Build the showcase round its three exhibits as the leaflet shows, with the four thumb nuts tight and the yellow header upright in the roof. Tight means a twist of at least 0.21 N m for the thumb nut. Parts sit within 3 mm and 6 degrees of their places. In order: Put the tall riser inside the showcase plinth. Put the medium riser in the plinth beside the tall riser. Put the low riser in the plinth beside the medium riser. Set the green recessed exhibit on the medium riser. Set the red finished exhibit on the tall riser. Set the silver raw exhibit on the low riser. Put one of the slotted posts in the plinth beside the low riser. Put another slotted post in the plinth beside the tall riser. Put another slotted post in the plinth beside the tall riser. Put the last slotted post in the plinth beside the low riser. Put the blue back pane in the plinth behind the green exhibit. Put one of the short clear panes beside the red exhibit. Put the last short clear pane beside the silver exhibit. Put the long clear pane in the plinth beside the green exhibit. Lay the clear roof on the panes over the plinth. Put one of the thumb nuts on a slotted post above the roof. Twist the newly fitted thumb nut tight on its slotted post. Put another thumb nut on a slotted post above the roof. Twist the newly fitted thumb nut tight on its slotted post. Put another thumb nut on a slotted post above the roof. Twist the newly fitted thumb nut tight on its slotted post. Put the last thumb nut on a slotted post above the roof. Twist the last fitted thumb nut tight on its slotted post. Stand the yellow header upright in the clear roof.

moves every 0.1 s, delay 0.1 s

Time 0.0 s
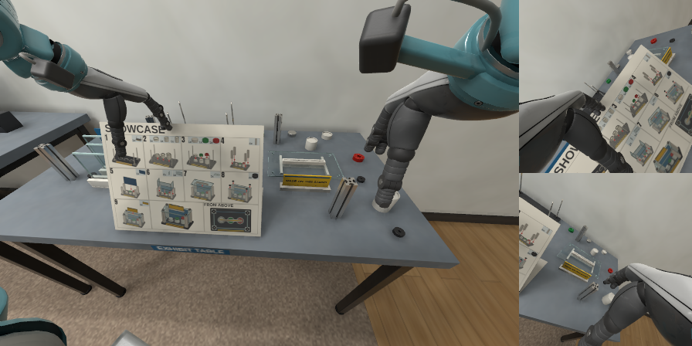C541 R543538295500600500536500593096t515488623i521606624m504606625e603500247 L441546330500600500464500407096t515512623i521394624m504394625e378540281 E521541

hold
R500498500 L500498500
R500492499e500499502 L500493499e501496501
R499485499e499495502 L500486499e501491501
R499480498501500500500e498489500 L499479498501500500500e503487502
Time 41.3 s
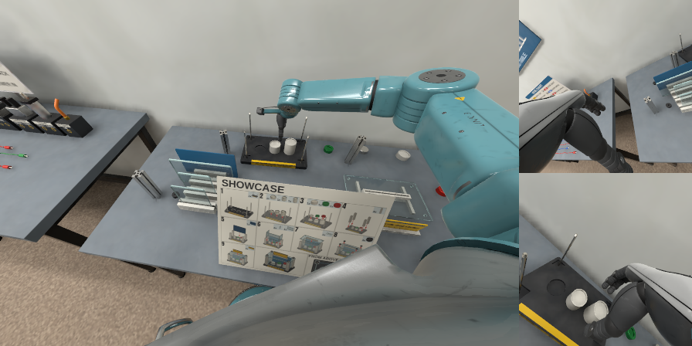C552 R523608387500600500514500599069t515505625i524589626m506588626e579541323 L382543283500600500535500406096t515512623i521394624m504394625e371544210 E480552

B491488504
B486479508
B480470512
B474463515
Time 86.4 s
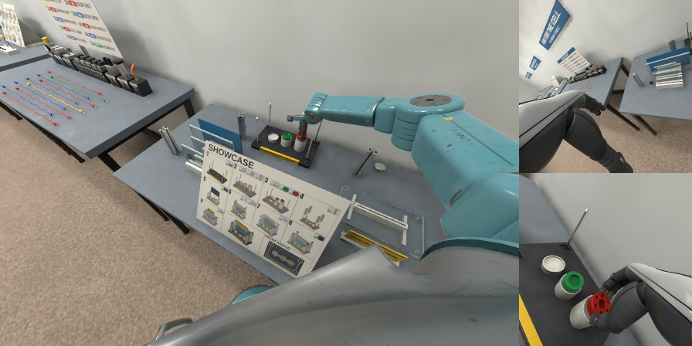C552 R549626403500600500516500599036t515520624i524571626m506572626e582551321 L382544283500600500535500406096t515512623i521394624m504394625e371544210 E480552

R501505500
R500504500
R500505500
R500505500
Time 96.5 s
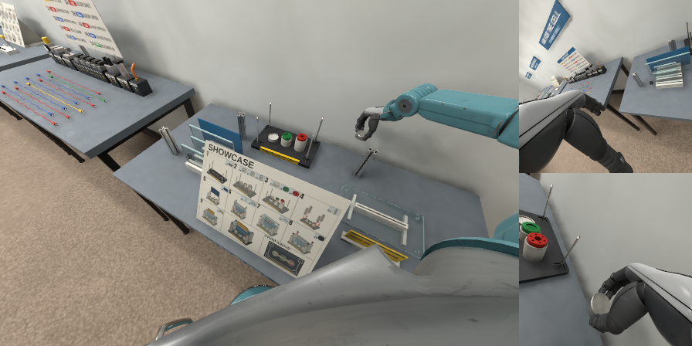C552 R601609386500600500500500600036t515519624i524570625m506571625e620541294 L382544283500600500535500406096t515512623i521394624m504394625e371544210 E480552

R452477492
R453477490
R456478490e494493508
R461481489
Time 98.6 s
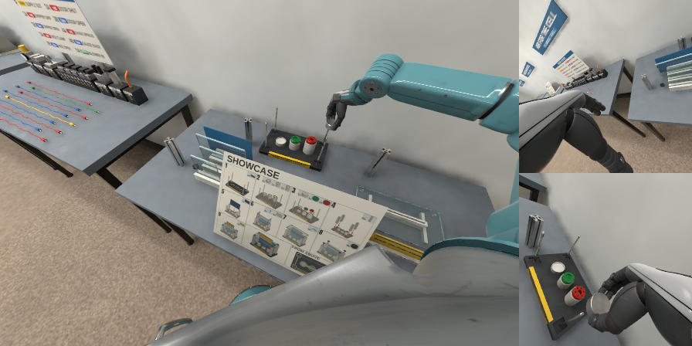C552 R567592379500600500499500600036t516519624i524570626m506570625e618538300 L382544283500600500535500406096t515512623i521394624m504394625e374544208 E480552

B543551471
B544552470
Rt501527493 B545553470
B545552470
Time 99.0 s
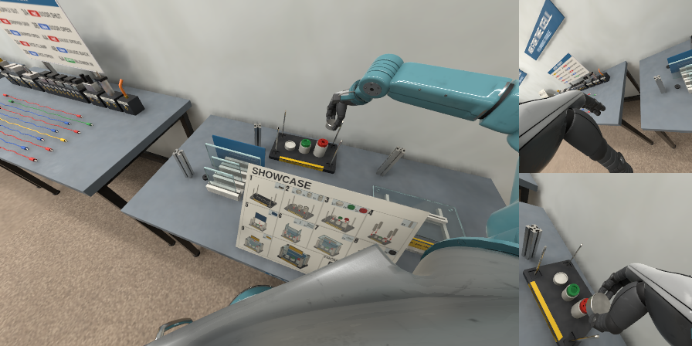C552 R567592379500600500499500600036t516519624i524570626m506570625e619538300 L382544283500600500535500406096t515512623i521394624m504394625e374544207 E480552

B545551470
B543550471
B540548473
B537544475
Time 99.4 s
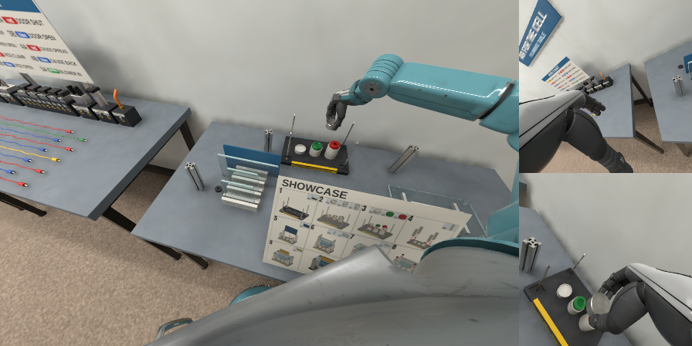C552 R567592379500600500499500600036t515519624i524570626m506570625e619538299 L382544283500600500535500406096t515512623i521394624m504394625e374544207 E480552

B534540478
B530535480
B525530483
B520524486
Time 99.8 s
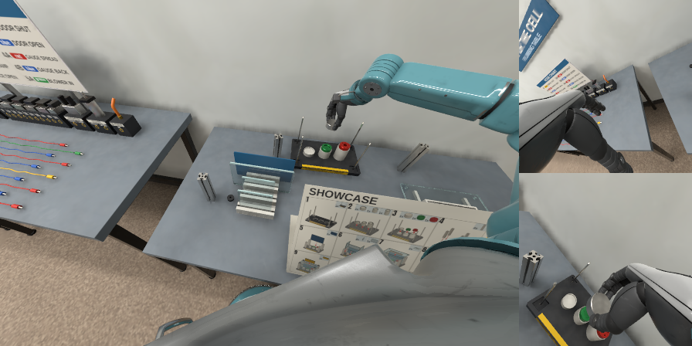C552 R567592379500600500499500600036t515519624i524570626m506570625e618538299 L382544283500600500534500406096t515512623i521394624m504394625e373544208 E480552

B514518490
B509511494
B504505497
hold
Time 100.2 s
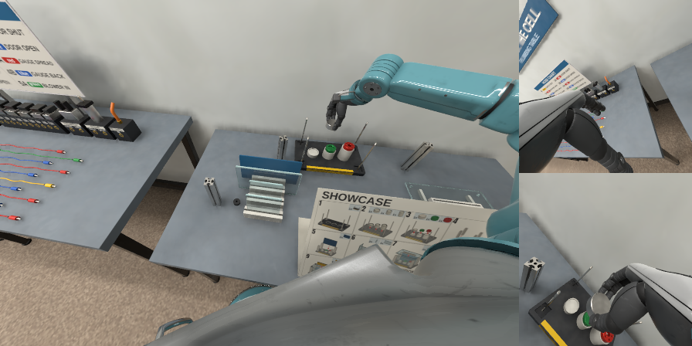C552 R567592379500600500499500600036t515519624i524570626m506570625e616538299 L382544283500600500534500406096t515512623i521394624m504394625e371544210 E480552

hold
hold
hold
R499508506
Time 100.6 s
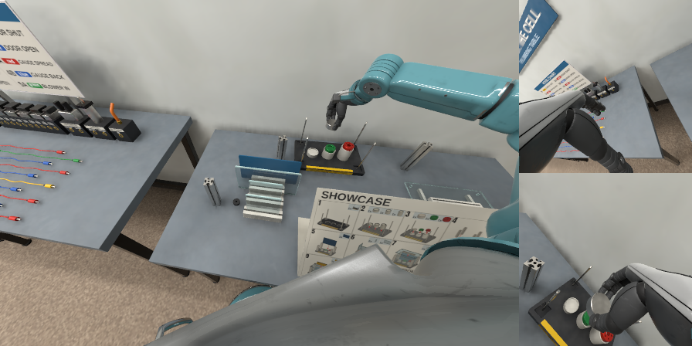C552 R567592379500600500499500600036t515519624i524570626m506570625e616538300 L382544283500600500535500406096t515512623i521394624m504394625e371544210 E480552

R498517512
R497527518500499500500
R496534520
R496540520
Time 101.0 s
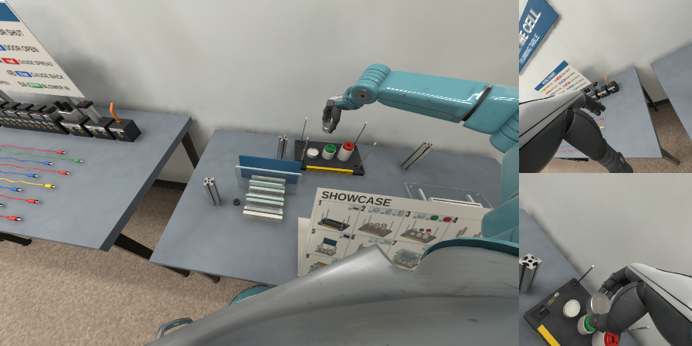C552 R566600384500600500499500600036t515519624i524570626m506570625e613540303 L382544283500600500535500406096t515512623i521394624m504394625e371544210 E480552

R496544519500499500500
R497547516
R498547513e481517512
R499544508e482516510
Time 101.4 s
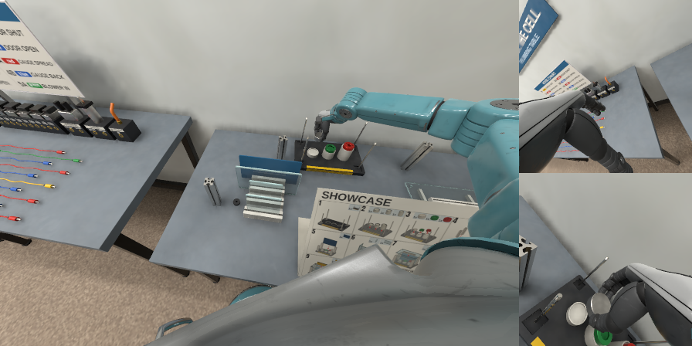C552 R564619391500600499498501600036t515519624i524570626m506570625e605547309 L382544283500600500535500406096t515512623i521394624m504394625e371544210 E480552

R499539505
R500532502
R500524501
R500512501
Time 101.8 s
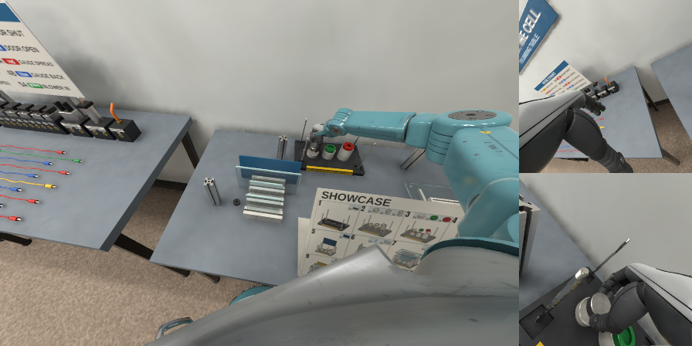C552 R564636393500600499498501600036t515519624i524570626m506570625e598555313 L382544283500600500535500406096t515512623i521394624m504394625e371544210 E480552

hold
R501500500
hold
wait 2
R500502499
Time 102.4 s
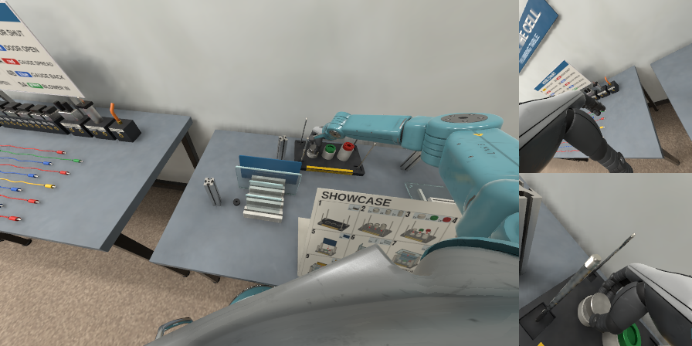C552 R564637394500600500498500600036t515519624i524570626m506570625e597556313 L382544283500600500535500406096t515512623i521394624m504394625e371544210 E480552

R501504499
R501505500
R500504500
R499505500
